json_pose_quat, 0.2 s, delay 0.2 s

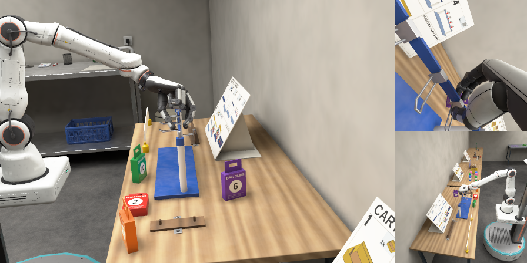R 651 -57 202, 10 -54 -83, 99 -3 14, 25, tips 21 44 176, 34 90 179, 10 92 178, -14 60 82, -32 59 76. Base. Camera 607 -1439 616, 8 95 -31, 99 -10 -5
{"arm": {"position": [0.651, -0.057, 0.202], "rotation": [0.244, 0.700, 0.653, -0.155], "gripper": 0.025, "thumb": [0.021, 0.044, 0.176], "index": [0.034, 0.090, 0.179], "middle": [0.010, 0.092, 0.178], "ring": [-0.014, 0.060, 0.082], "little": [-0.032, 0.059, 0.076]}, "base": [0.000, 0.000, 0.000]}

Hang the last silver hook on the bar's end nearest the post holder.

{"arm": {"position": [0.654, -0.049, 0.223], "gripper": 0.027, "thumb": [0.021, 0.042, 0.177], "index": [0.034, 0.090, 0.178], "middle": [0.009, 0.091, 0.178], "ring": [-0.014, 0.057, 0.093], "little": [-0.031, 0.056, 0.083]}}
